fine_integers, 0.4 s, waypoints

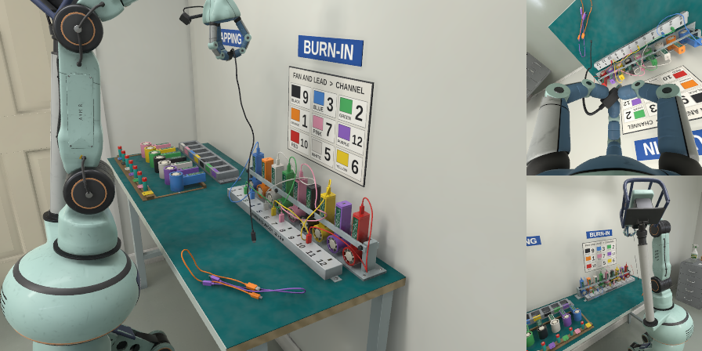R 337 -62 568, 16 -8 -98, 86 50 10, 15, tips 0 -17 132, 13 7 131, -13 7 132. Base. Camera -134 -1077 683, 45 81 -37, 87 -49 -1
33689,-6228,56782,14884,25598,179,1498,0,-1734,13175,1265,733,13114,-1276,692,13221,0,0,0

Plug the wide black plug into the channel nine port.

32671,4531,54200,15112,26157,110,58,0,-1313,12906,965,429,12808,-676,92,12719,-10,-10,1
